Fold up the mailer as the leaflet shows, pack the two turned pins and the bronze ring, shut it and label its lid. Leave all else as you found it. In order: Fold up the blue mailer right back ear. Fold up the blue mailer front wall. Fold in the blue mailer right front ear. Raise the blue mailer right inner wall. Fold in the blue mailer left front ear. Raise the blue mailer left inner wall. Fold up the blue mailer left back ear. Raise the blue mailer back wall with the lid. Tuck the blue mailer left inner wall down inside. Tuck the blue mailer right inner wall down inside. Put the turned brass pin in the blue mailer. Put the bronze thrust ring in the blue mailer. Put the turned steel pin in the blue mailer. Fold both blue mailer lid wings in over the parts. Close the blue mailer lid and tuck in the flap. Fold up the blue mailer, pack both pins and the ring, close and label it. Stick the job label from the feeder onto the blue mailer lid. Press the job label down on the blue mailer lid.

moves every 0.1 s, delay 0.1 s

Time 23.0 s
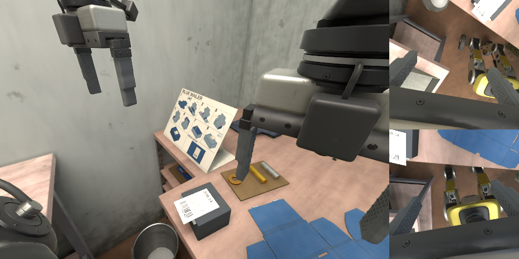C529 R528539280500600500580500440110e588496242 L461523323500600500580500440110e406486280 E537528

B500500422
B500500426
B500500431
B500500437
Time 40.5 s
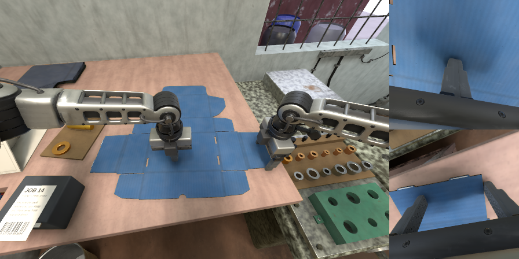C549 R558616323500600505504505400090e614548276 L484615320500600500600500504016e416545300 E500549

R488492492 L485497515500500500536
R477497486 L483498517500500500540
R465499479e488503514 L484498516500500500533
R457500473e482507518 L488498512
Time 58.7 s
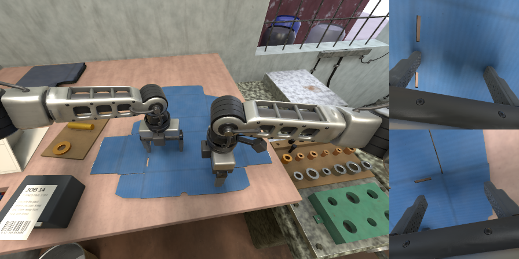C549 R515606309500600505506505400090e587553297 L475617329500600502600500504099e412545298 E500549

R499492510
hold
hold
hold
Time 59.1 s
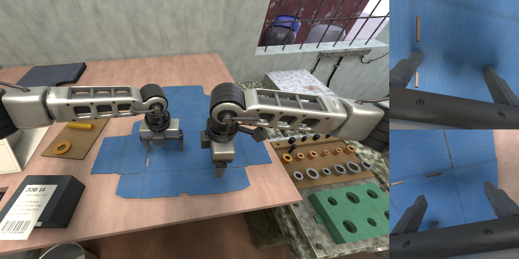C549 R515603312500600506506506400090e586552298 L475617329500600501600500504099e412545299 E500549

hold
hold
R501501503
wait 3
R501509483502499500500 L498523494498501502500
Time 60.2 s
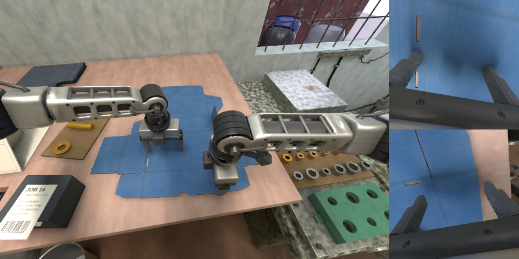C549 R516612301500599511507511401090e588557294 L475617329500600501600500504099e412545299 E500549

R500516502
R500509509 L498523493498502502500
R499504513
R499502514 L498523492498503502500
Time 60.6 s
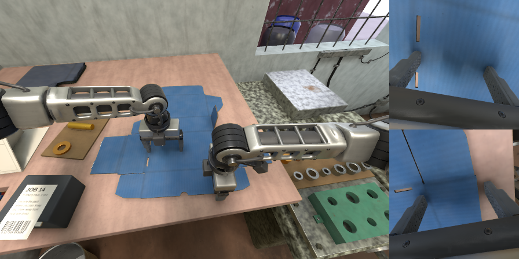C549 R516616302500600510507510401091e588559294 L475617329500600502600500504099e412545299 E500549

R499501511 L498523491
R499498509504500501500
R499495508508500501500
R500491508511501501500
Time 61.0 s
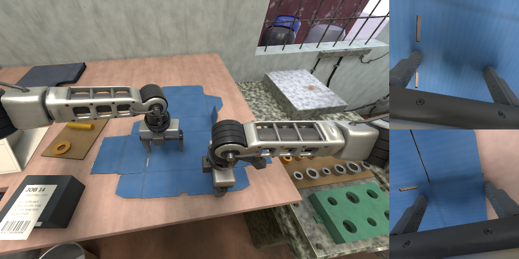C549 R516615304499599513507513401091e588558294 L475617329500600502600500504099e411545298 E500549

R500488508513501501500
R500486508513501501500
R499486509511500501500 L498523492
R499486510508500501500
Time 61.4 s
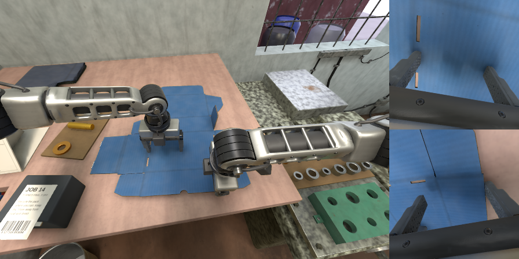C549 R516610304498596527507528404092e589557294 L475617329500600502600500504099e411545299 E500549

R499485511506501500500 L498523493497502502500
R499485514501501500500
R499486517496500500500
R499489520492500500500 L498523494497501502500
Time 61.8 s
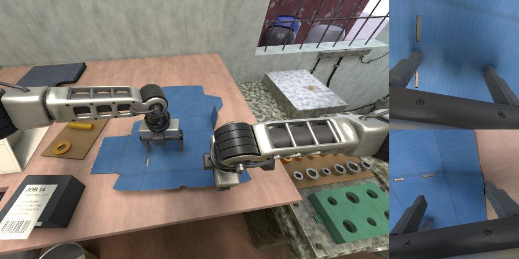C549 R516604306499596526507526404091e588554296 L475617329500600502600500504099e412545299 E500549

R499491522491501499500
R499495518494501500500
hold
hold
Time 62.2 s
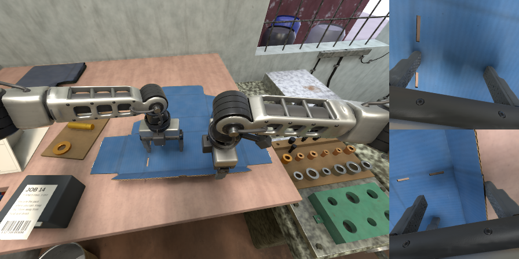C549 R515602311499599516507516402091e588552297 L475617329500600501600500504099e412545299 E500549

hold
R499499515496500500500 L498522495
R499498526492500499479 L498522495498500502500
R499500529492500499500
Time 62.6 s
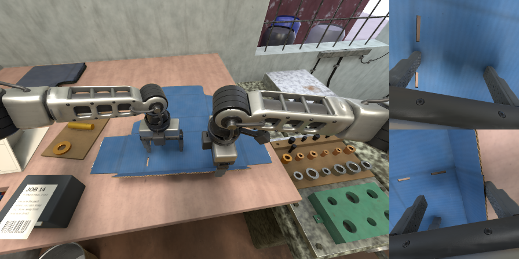C549 R515601315500599510507510401091e586551298 L475617329500600501600500504099e412545299 E500549

R498503525495500500460
R499506521
R499507518499500500484 L498521495
R499510514500500500500
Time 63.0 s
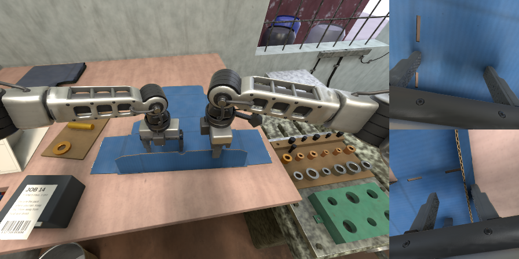C549 R515603323500600505507505400036e584550300 L475617329500600501600500504099e412545299 E500549

R499510512501500500494
R499510508 L499520496
R500507505 L499520496498500501500
R504500497
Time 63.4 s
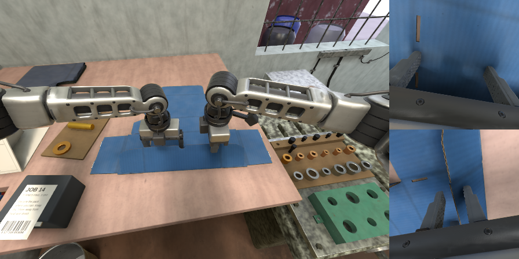C549 R515605326500600506507506400030e583551300 L475617329500600501600500504099e412545299 E500549

R509495488
R519500480 L499519497499499500500
R528509476
R534518481
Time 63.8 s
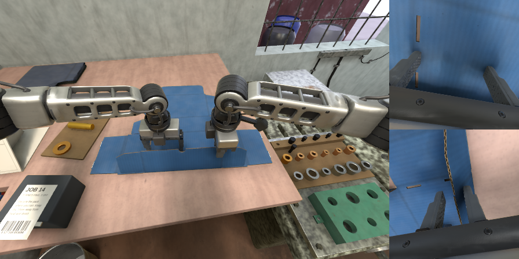C549 R522605317500600506507506400030e591552295 L475617329500600501600500504099e412545299 E500549

R534522492499499500500
R528522503496496500500
R519518511494492499500
R506512516496487499500
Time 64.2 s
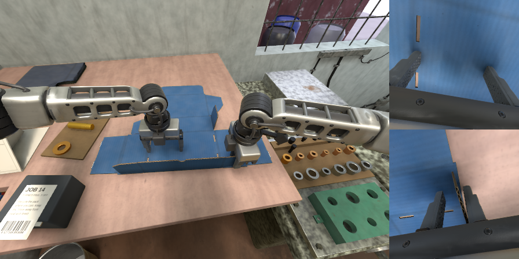C549 R533614317500600502513502401030e600553289 L475617329500600501600500504099e412545299 E500549

R496507518498483500500
R491504518499482500500
R488503518500482500500
R484502517500481500500
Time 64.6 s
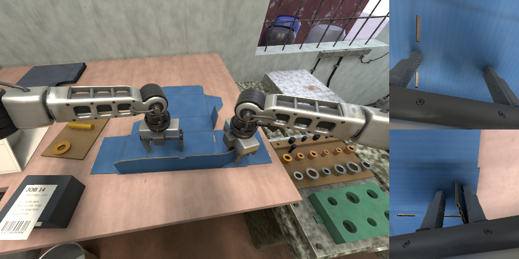C549 R531615324500600500538500407030e595553293 L475617329500600501600500504099e412545299 E500549

R482501515500481500500
R481501511500481500500
R481501509500481500500
R481501506500481500500
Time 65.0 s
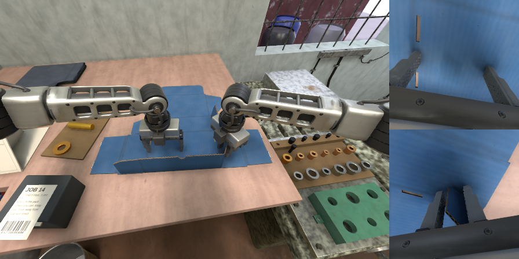C549 R523615328500600501562500422030e587552297 L475617329500600501600500504099e412545299 E500549

R480501503500482500500
R480501500499482500500
R482502498499482500500
R485502497500485502500
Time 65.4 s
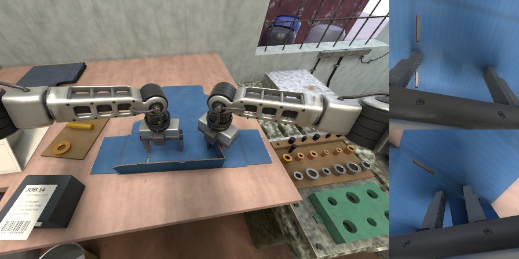C549 R515615328500600500581500441030e581552300 L475617329500600501600500504099e412545299 E500549

R489501497500489503500
R491501496500491504500
R491501496500491504500
R492501496500491504500
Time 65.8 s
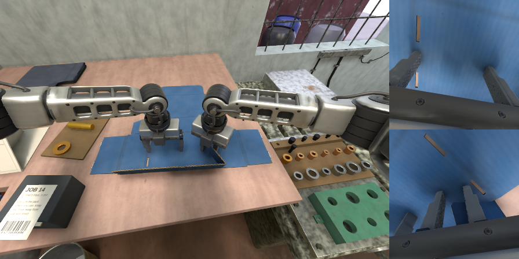C549 R511615326495600501589505455030e580552300 L475617329500600501600500504099e412545298 E500549

R492501495500491504500
R492501495500491504500
R492501494500490504500
R491500491501487505500
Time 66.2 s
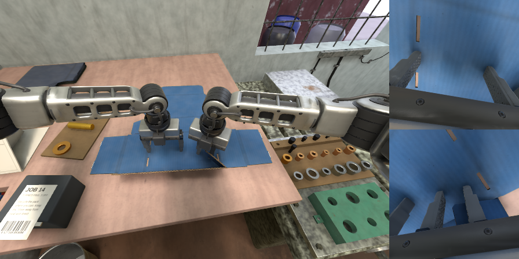C549 R507615323489599500594510468030e581553300 L475617329500600501600500504099e412545298 E500549

R491500487501483507500
R492501486502483507500
R496501489502485506500
R505500503501490503500
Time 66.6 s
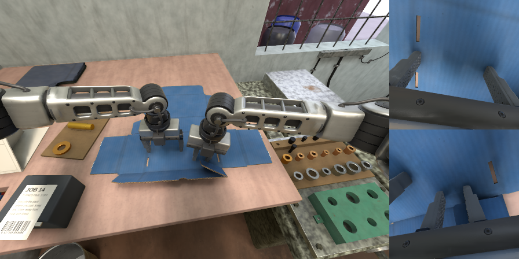C549 R504615317480598500598520491030e584554298 L475617329500600501600500504099e412545298 E500549

R515500519
R523500535
R528501543500500499510
R534500541500498497500
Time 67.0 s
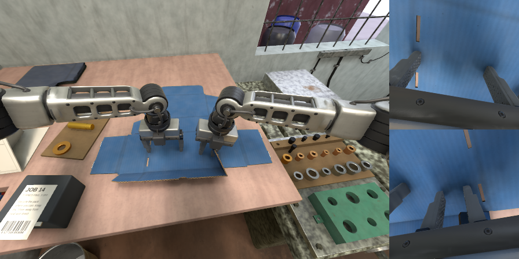C549 R513614329480598499598520495038e588552297 L475617329500600501600500504099e412545298 E500549

R539500532500497496519
R546500518501497495500
R551500505501496495517
R554501497501496494500
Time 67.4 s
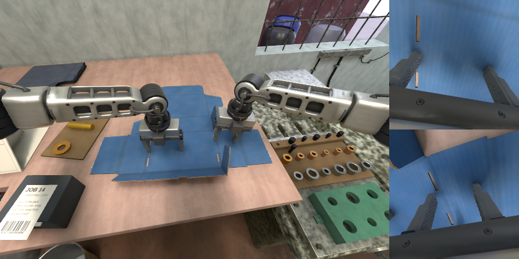C549 R532614337486599499599514500074e595548294 L475617329500600501600500504099e412545298 E500549

R552501494500496495516
R544501494500496495500
R534503496500496495500
R519508498
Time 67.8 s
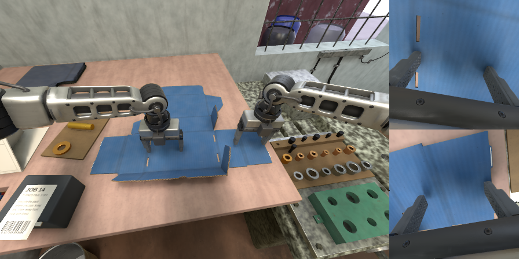C549 R551614334493600500600507506090e606546286 L475617329500600501600500504099e412545299 E500549

R506513500
R500511501500500499500
hold
hold
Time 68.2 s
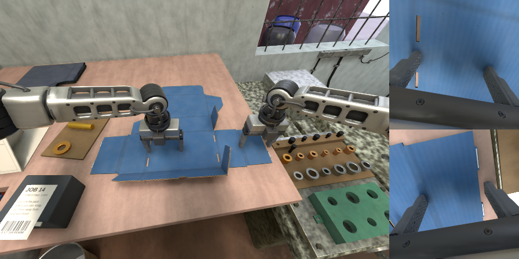C549 R553617334495600500600505507090e606547286 L475617329500600501600500504099e412545299 E500549

hold
R494503502
R488503501
R487502501
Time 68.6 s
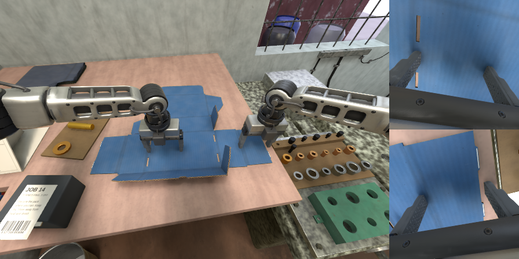C549 R551617334496600500600504507090e605547287 L475617329500600501600500504099e412545299 E500549

R491501501
R492500501 L499519497
R492498501
R492495501
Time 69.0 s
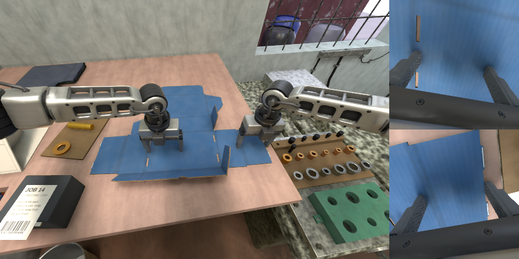C549 R551617334497600500600503507091e604547287 L474617329500600501600500504099e411545298 E500549

R491492501
R491490500
R489487500
R486483500
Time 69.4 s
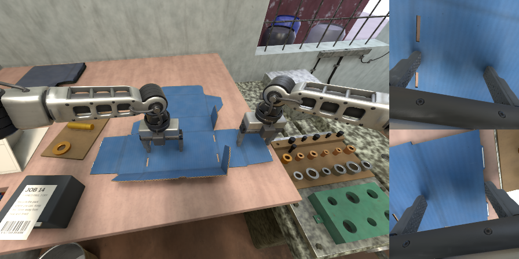C549 R550612334497600500600503507092e605545287 L474617329500600501600500504099e411545298 E500549

R483480500
R477479500e494489508
R476480500499500504488e494492507
R497491501499499510500e510499491
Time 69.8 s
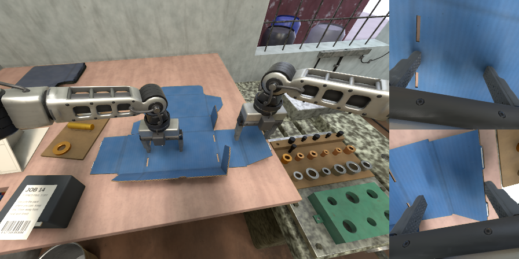C549 R545603334498600500600502506087e603541290 L474617329500600501600500504099e411545299 E500549

R522506502499499517483e527505473
R531523503498500519500e528509469
R523530504499500518500e518512476
R512522504500500511500e509510486
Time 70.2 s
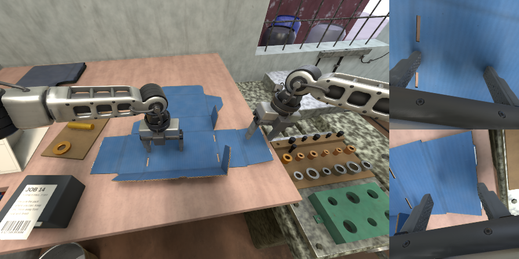C549 R555609334474597498596526507070e613544279 L475617329500600501600500504099e412545298 E500549

R504509502
hold
hold
R496505501499500503495
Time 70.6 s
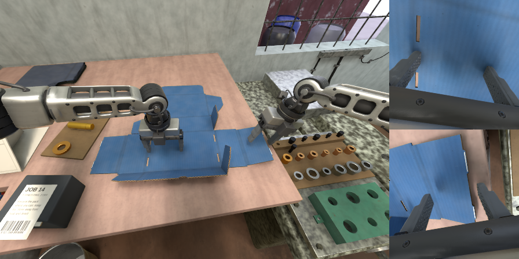C549 R556611334471596499595529507070e614545278 L475616329500600501600500504099e412545299 E500549

R492507501499500506490
R489502501499500507500
R487492501499500507490
R486479501499500507500
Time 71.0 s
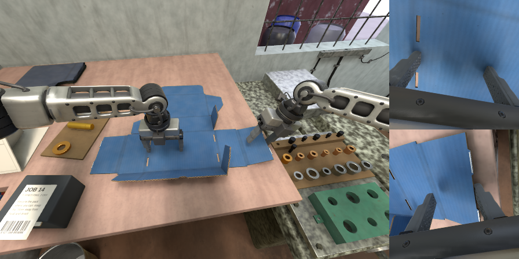C549 R553611334462593498592538506051e613546277 L474616329500600501600500504099e411545298 E500549

R486470501499500507489
R489469501499500506500
R488472500499500505500
R483472500500500502500
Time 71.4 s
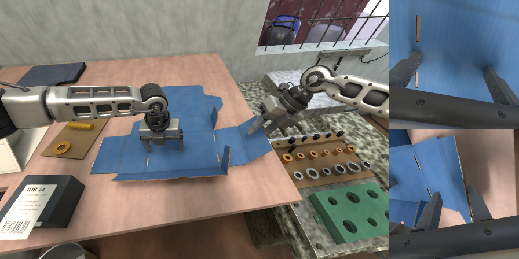C549 R547598334454589497589546506040e614543277 L475616329500600501600500504099e412545298 E500549

R476471500500500498500
R469471500500499494500
R465474500500500493496
R460479499500500493500
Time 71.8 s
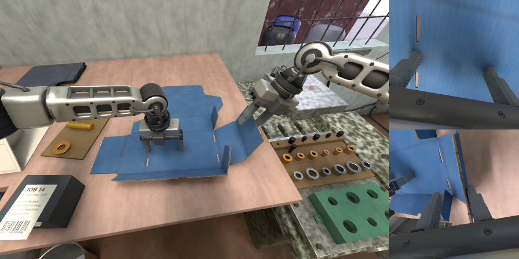C549 R535586333460592498591540506036e609539285 L475616329500600501600500504099e412545299 E500549

R457485499500500494494e470488529
R455492499500500496500
R455498499500500499494
R456505499
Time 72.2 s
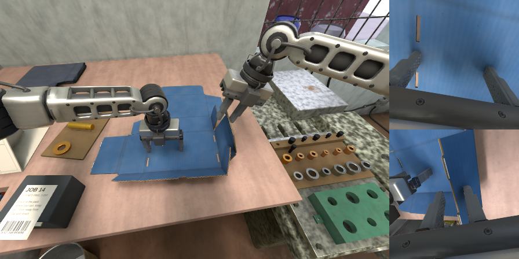C549 R517581331466594498594534506024e597536296 L475617329500600501600500504099e412545299 E500549

R458511499
R461517499500500502500
R469516499499500503500
R496501502500500501500
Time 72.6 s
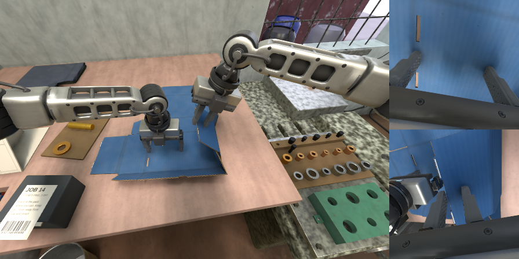C549 R501586330464593498593536506024e585539301 L475617329500600501600500504099e412545299 E500549

R524484504500500498506 L499517497
R544477505500500495500 L499507499499498500500
R551480505500500494510 L497497500499497500492
R552485505500500491500 L488490496
